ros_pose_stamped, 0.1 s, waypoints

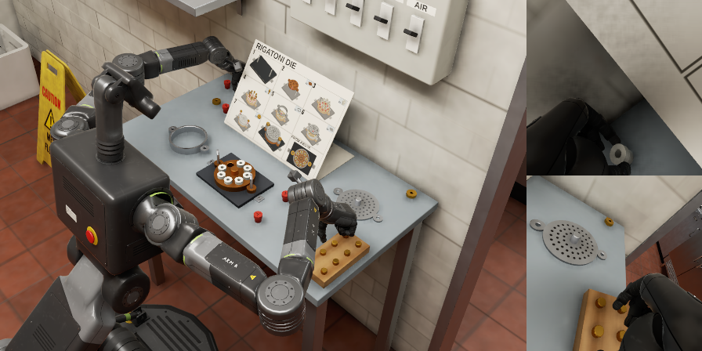R 441 -398 70, 0 0 -100, 95 -32 0, 37, tips 15 11 124, 15 82 126, 6 44 74, -10 40 66, -22 39 60. L 746 320 30, 0 0 -100, -100 2 0, 12, tips 15 -26 125, 16 -62 126, 7 -43 74, -10 -40 66, -21 -39 60. Base. Camera -430 -1054 1245, 51 54 -67, 73 -68 0
right_pose: {position: {x: 0.4413, y: -0.3977, z: 0.0699}, orientation: {x: 0.813, y: 0.583, z: 0.002, w: 0.001}}
right_gripper: {position: 0.0368}
right_thumb: {thumb_x: 0.0145, thumb_y: 0.0112, thumb_z: 0.1243}
right_index: {index_x: 0.0149, index_y: 0.0824, index_z: 0.1257}
right_middle: {middle_x: 0.0061, middle_y: 0.0436, middle_z: 0.0741}
right_ring: {ring_x: -0.0098, ring_y: 0.0402, ring_z: 0.0657}
right_little: {little_x: -0.0215, little_y: 0.0390, little_z: 0.0598}
left_pose: {position: {x: 0.7461, y: 0.3204, z: 0.0297}, orientation: {x: 0.699, y: -0.715, z: 0.000, w: 0.002}}
left_gripper: {position: 0.0119}
left_thumb: {thumb_x: 0.0149, thumb_y: -0.0256, thumb_z: 0.1249}
left_index: {index_x: 0.0155, index_y: -0.0621, index_z: 0.1257}
left_middle: {middle_x: 0.0066, middle_y: -0.0430, middle_z: 0.0743}
left_ring: {ring_x: -0.0097, ring_y: -0.0399, ring_z: 0.0661}
left_little: {little_x: -0.0211, little_y: -0.0390, little_z: 0.0596}
base: {forward: 0.0000, left: 0.0000, turn_left: 0.000}

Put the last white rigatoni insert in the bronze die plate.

right_pose: {position: {x: 0.4412, y: -0.3975, z: 0.0703}, orientation: {x: 0.808, y: 0.589, z: 0.001, w: -0.001}}
right_gripper: {position: 0.0382}
right_thumb: {thumb_x: 0.0152, thumb_y: 0.0097, thumb_z: 0.1242}
right_index: {index_x: 0.0149, index_y: 0.0826, index_z: 0.1258}
right_middle: {middle_x: 0.0064, middle_y: 0.0434, middle_z: 0.0740}
right_ring: {ring_x: -0.0098, ring_y: 0.0402, ring_z: 0.0655}
right_little: {little_x: -0.0213, little_y: 0.0390, little_z: 0.0598}
left_pose: {position: {x: 0.7461, y: 0.3204, z: 0.0297}, orientation: {x: 0.696, y: -0.718, z: 0.000, w: -0.002}}
left_gripper: {position: 0.0000}
left_thumb: {thumb_x: 0.0157, thumb_y: -0.0346, thumb_z: 0.1223}
left_index: {index_x: 0.0168, index_y: -0.0519, index_z: 0.1224}
left_middle: {middle_x: 0.0066, middle_y: -0.0430, middle_z: 0.0723}
left_ring: {ring_x: -0.0097, ring_y: -0.0399, ring_z: 0.0641}
left_little: {little_x: -0.0211, little_y: -0.0390, little_z: 0.0576}
base: {forward: -0.0001, left: 0.0000, turn_left: 0.000}
